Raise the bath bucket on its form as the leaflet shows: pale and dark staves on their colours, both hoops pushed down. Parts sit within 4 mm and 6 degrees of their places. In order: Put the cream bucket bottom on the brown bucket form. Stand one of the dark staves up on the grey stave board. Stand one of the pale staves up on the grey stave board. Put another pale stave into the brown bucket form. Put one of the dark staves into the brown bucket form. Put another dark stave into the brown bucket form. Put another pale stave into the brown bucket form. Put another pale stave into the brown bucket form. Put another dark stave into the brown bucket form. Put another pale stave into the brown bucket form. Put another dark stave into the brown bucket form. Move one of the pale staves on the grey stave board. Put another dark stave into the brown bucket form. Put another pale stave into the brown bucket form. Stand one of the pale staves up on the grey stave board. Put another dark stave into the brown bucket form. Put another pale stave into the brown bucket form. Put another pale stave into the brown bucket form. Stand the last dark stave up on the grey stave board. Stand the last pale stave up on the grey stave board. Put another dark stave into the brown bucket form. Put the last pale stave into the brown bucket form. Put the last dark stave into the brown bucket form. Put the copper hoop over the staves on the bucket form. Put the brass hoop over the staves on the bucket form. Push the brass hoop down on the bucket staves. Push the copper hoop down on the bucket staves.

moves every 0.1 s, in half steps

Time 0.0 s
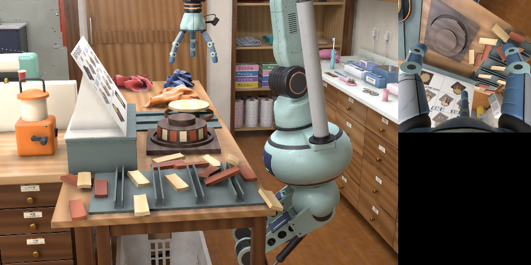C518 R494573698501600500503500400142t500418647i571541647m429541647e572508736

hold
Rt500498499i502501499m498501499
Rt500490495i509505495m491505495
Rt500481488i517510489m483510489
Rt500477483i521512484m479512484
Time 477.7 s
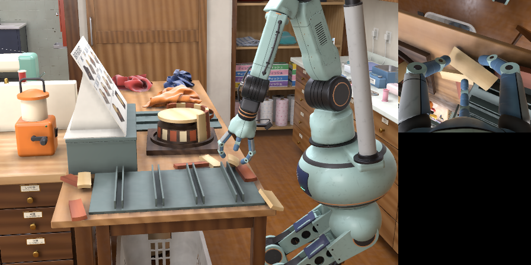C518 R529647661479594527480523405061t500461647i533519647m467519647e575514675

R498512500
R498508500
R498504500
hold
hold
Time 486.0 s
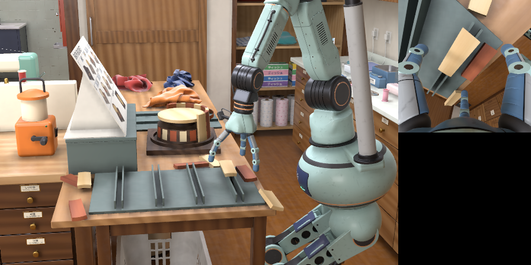C518 R528641631490599498597510521142t500420646i569540647m431539647e576514674

hold
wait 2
R500504500
R500508500
R498510502
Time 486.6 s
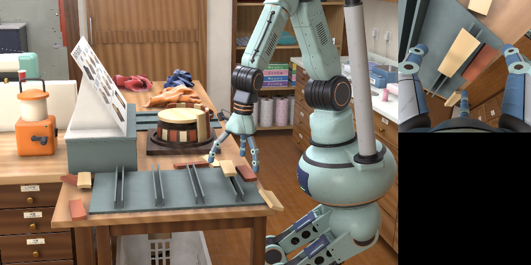C518 R528642631490599498597510521142t500420646i569540647m431539647e575514673

R498512502
R498512502
R498510502
R500510502
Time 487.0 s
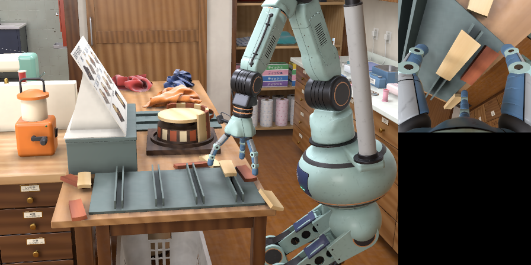C518 R528644631490599498597510521142t500420646i569540647m431539647e574515672

R500512500
R500512500
R500510500
R500510500
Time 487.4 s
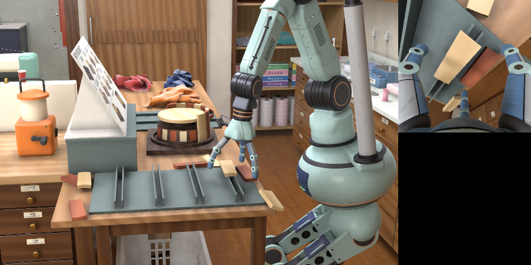C518 R528647632490599498597510521142t500420646i569540647m431539647e572516671

R500510500
R500510500
R500510500
R500508500
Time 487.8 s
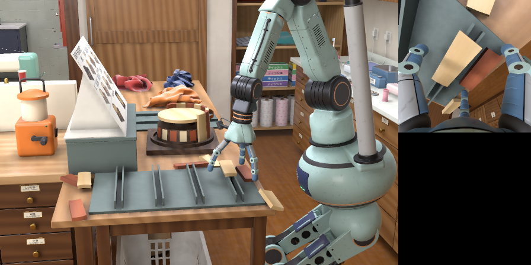C518 R528649632490599498597510521142t500420646i569540647m431539647e571516670

R500506500
R500506500
R500506500
R500506500
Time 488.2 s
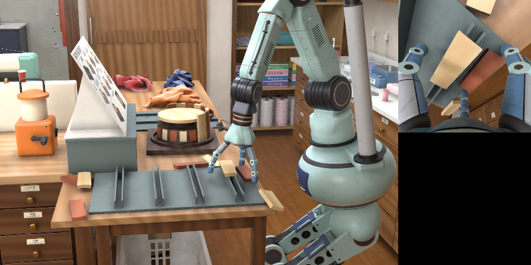C518 R528650632490599498597510521142t500420646i569540647m431539647e570517669

R500506500
R500506500
R500506500
R500500500
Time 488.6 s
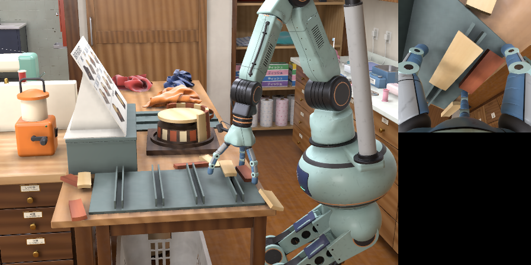C518 R528651632490600498597510521142t500420646i569540647m431539647e569517669

Rm500500499
Ri499499499
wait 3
Ri501500500
R500498500t500506500i494496500m507497500
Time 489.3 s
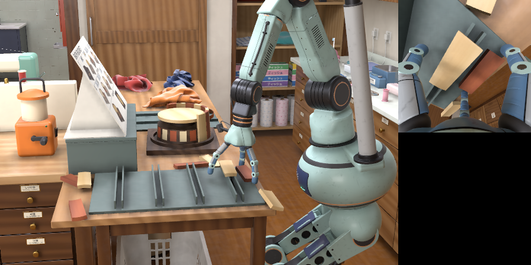C518 R528651632490599498597510521142t500421646i569539646m431539646e569517669

Rt500513500i488493500m512494500
Rm511494500
Rt500509500i499500500m501499500
Rt500496501i495499502m505498502
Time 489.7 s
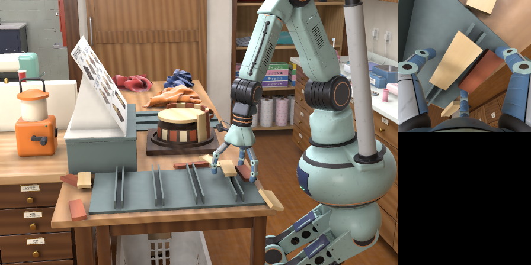C518 R528651632490599498597510521123t500434647i562535646m438535646e570517669

Rt500498502i490496503m510495503
Rt500503502i484492503m516492503
Ri484492502
hold
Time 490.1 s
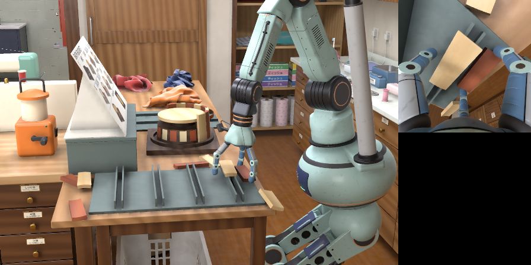C518 R528650632490599498597510521118t500435649i560530647m439531647e570517669

hold
Rt500501500
hold
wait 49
R498494500
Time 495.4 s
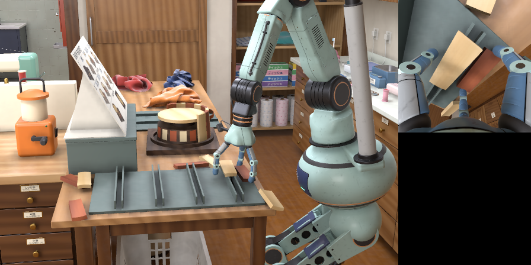C518 R528650632490599498597510521116t500437649i560529647m439530647e570517669

R496486499
R487472498
R477462498
R463460497
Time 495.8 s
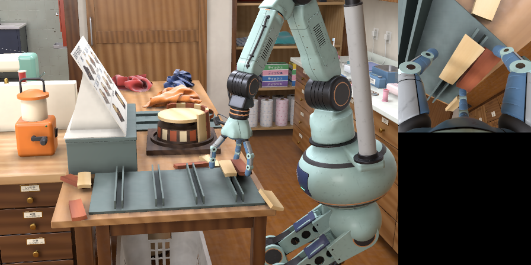C518 R524644631490599498597510521116t500437649i560529647m439530647e572516671

R448466494
R440472493500504500500
R442478495502514500500
R453480501504532501500
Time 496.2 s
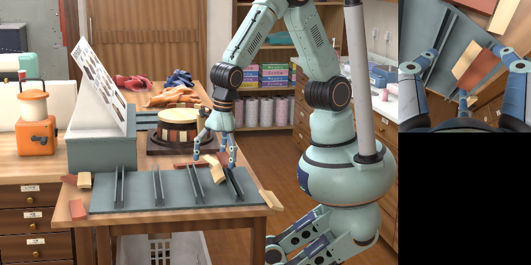C518 R512638630490600500599510514116t500437649i560529647m439530647e569517671

R466480505507550503500
R473480509509560502500
R476482511510562500500
R474488511510564498500
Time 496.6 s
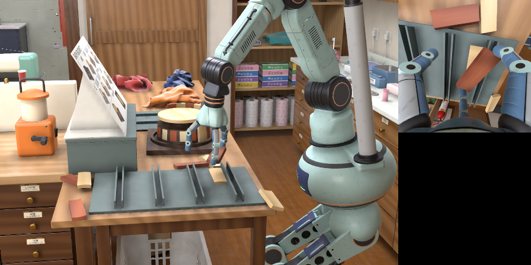C518 R506634633492599510595511471116t500437649i560529647m439530647e567519669

R472494514510564498500
R471498516509566496500
R469500516509566494500
R468502514509564494500
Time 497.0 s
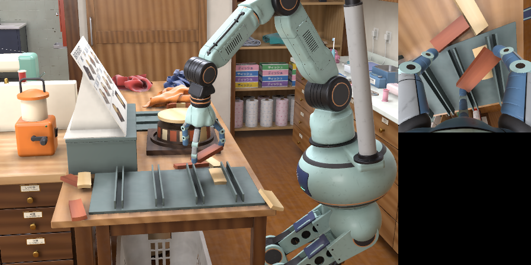C518 R500633636503598519570512430116t500437649i560529647m439530647e560523666

R468502514509564494500
R471504516507564493500
R471508516504564491500
R474516513504564491500
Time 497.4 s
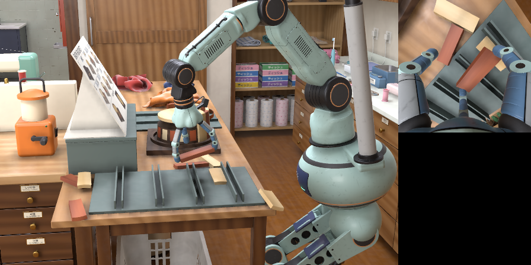C518 R494635639518597519530513405116t500437649i560529647m439530647e550530664

R476524513504564491500
R478526512502564491500
R480526512500562492500
R485522509500544492500
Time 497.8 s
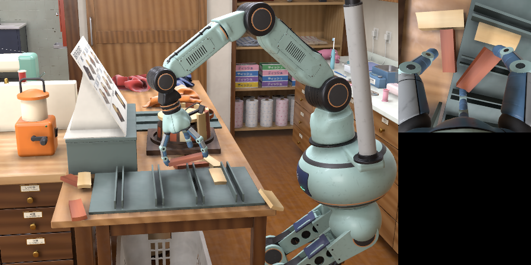C518 R490640642531595509485514402116t500437649i560529647m439530647e542538665

R491520506499526494500
R496514501500512498500
R500510502
R500504500
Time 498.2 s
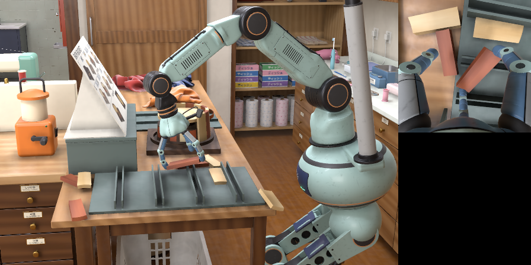C518 R489643642534594507478515404116t500437649i560529647m439530647e539541665

hold
hold
R500500500
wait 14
R500502500
R500504498
R500508498
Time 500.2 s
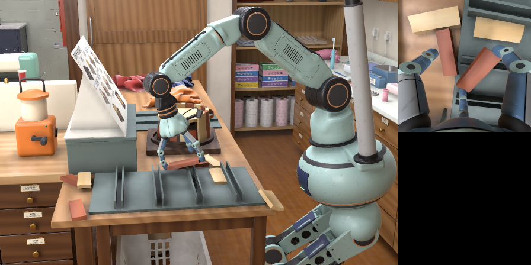C518 R489643642534594507478515404116t500437649i560529647m439530647e539541665

R500508498
R500508498
R500508498
R500508500
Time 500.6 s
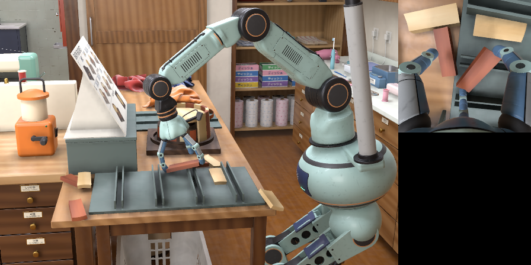C518 R489645641534594507478515404116t500437649i560529647m439530647e538542665

R500506500
R500500500
hold
hold
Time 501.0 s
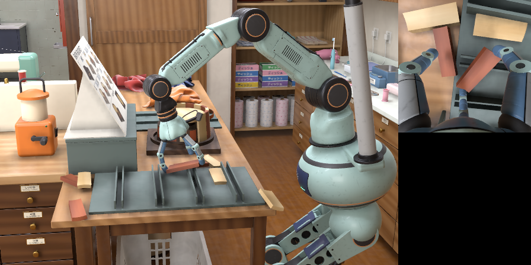C518 R489645641534594507478515404116t500437649i560529647m439530647e538542665

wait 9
Rt500499500i486496501m514496501
Rt500496500i492499502m509499502
Rt500490499i502505501m499504501
Rt500487498i507508500m493508500
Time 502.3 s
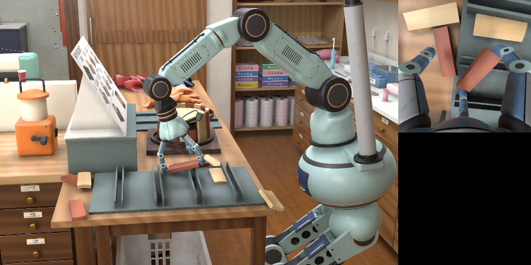C518 R489645641534594507478515404124t500430649i562532648m438532648e538542665

Rt500490498i507508499m493508499
Ri505507499m494508498
Ri501504499m494508497
Ri500501500
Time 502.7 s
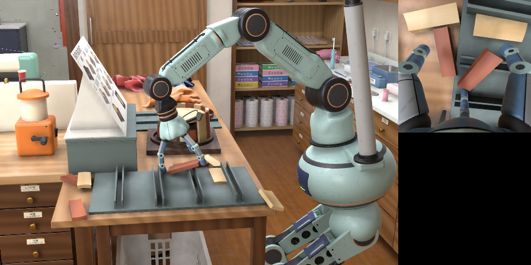C518 R489645641533594507478515404139t500422647i567539647m434538647e538542665

Rm495506498
Rm495505498
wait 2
R498500500m496504497
R498498500
R496492499
R492478500500498500500m495503498
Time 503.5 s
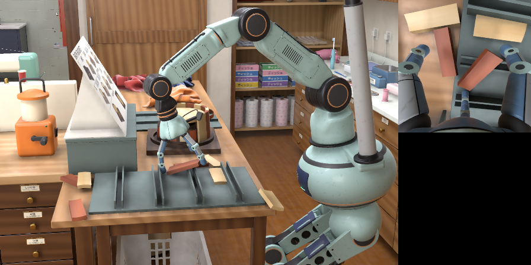C518 R489645642533594507478515404140t500422647i568539647m434540646e538542665

R490466500504492501500t500507500i494497500m504496500
R497468494516474501500t500512500i490495500m510492500
R508476488527456503500t500511500i491495500
R515482483534444506500t500507499i491495499m510493500
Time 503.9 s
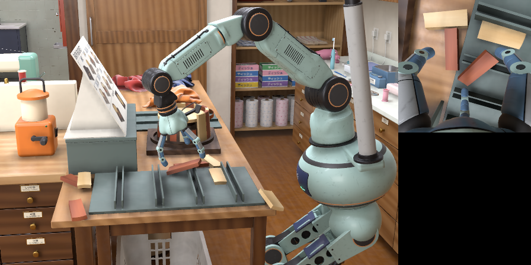C518 R489638641528592527500528404117t500434647i558534647m442534646e541541658

R519484482538438509500t500505499i491495499m511493500
R519486482540436515500t500504500i490494500m511493501
R519486482536436519500t500506500i489494500m511494500
R521488482533434522500t500507500i489494500m511494500
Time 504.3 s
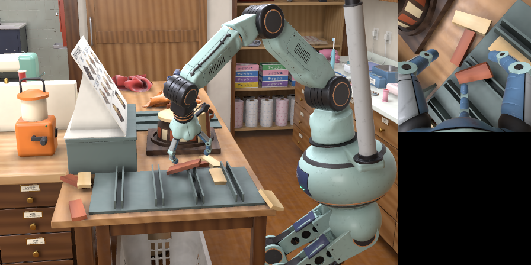C518 R491635638502584555534551421097t500439646i547528647m454527647e548538651

R523488483532436526500t500508500i490494500m510494500
R524488485526436530500t500509500i490494500m510494500
R522488488523436532500t500509500i490494500m505497500
R522488490519436535500t500509500i496497500m505498500
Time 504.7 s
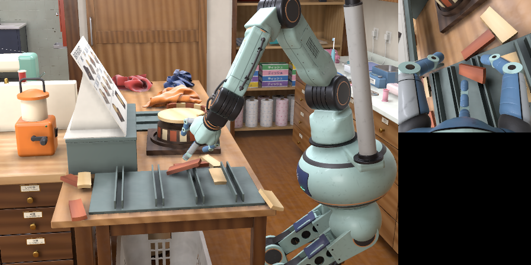C518 R495632636457567561551574455072t500450646i535520647m465520647e559530649

R520488490516436538500t500512500i496498500m504498500
R520488490510436539500t500505500i499499500m501499500
R518490490505440536500t500506499i489493497m510494497
R513496493501456526500t500505500i499499500m501499500
